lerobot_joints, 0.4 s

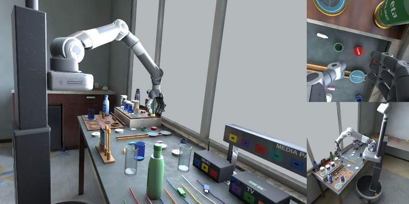R joints -20 57 -26 87 20 49 -29, 684 21 146, 3 -1 -100, 100 -7 3, 56, tips 0 -40 176, 30 39 178, 0 39 178, -30 38 178. Torso joints 878. Base. Camera -201 -937 421, 66 73 -15, 75 -66 8
{"j1.pos": -20.1, "j2.pos": 57.2, "j3.pos": -26.3, "j4.pos": 86.7, "j5.pos": 20.0, "j6.pos": 49.1, "j7.pos": -28.9, "grip.pos": 37, "thumb_x.pos": 0.0, "thumb_y.pos": -40.3, "thumb_z.pos": 175.7, "index_x.pos": 30.3, "index_y.pos": 38.6, "index_z.pos": 177.5, "middle_x.pos": 0.0, "middle_y.pos": 38.8, "middle_z.pos": 177.8, "ring_x.pos": -30.3, "ring_y.pos": 38.0, "ring_z.pos": 178.0, "t1.pos": 877.7, "forward.pos": 0.0, "left.pos": 0.0, "turn_left.pos": 0.0}

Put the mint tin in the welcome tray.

{"j1.pos": -17.3, "j2.pos": 65.5, "j3.pos": -22.7, "j4.pos": 83.3, "j5.pos": 24.8, "j6.pos": 41.9, "j7.pos": -32.6, "grip.pos": 37, "thumb_x.pos": 0.0, "thumb_y.pos": -40.3, "thumb_z.pos": 175.4, "index_x.pos": 30.3, "index_y.pos": 39.3, "index_z.pos": 177.8, "middle_x.pos": 0.0, "middle_y.pos": 38.9, "middle_z.pos": 177.8, "ring_x.pos": -30.3, "ring_y.pos": 38.4, "ring_z.pos": 178.0, "t1.pos": 877.1, "forward.pos": 0.0, "left.pos": 0.0, "turn_left.pos": 0.0}
